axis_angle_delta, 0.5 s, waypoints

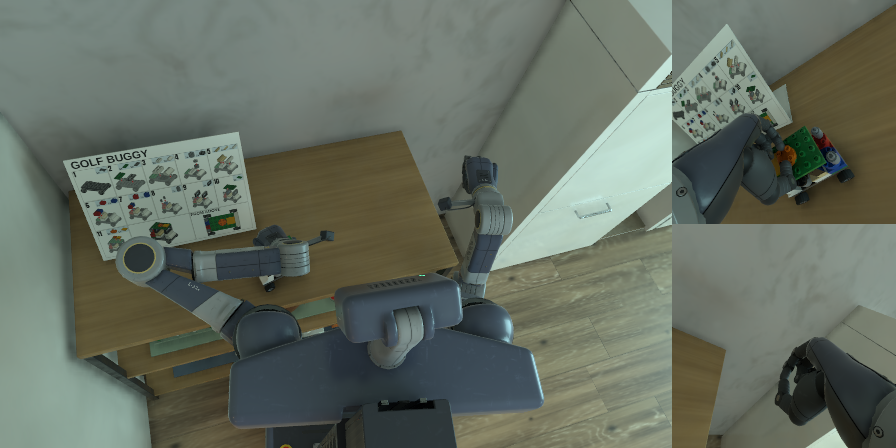R 520 -298 241, 49 -10 -87, 86 -9 50, 0, tips 17 39 106, 20 51 108, 7 44 67, -10 42 60, -22 40 55. L 364 192 119, 0 0 -100, -90 -44 0, 7, tips 17 -31 106, 18 -63 108, 6 -44 67, -10 -41 60, -21 -41 54. Base. Camera -162 173 1268, 46 -11 -88, -6 -99 9

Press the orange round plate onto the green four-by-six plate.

right position: 0.0 0.0 0.0; rotation: 0.69 0.72 -0.02 0.1; thumb: 0.1 0.1 -0.1; index: 0.0 -0.1 -0.2; middle: 0.0 0.0 0.0; ring: 0.0 0.0 0.0; little: 0.1 0.0 0.0
left position: 0.0 0.0 -1.2; rotation: -0.04 0.97 -0.25 0.3; gripper: 0.0; thumb: 0.0 -0.2 -0.1; index: 0.1 0.4 -0.1; middle: 0.0 -0.1 -0.2; ring: 0.0 0.0 -0.1; little: 0.0 0.0 0.0
base: 0.0 0.0 0.0
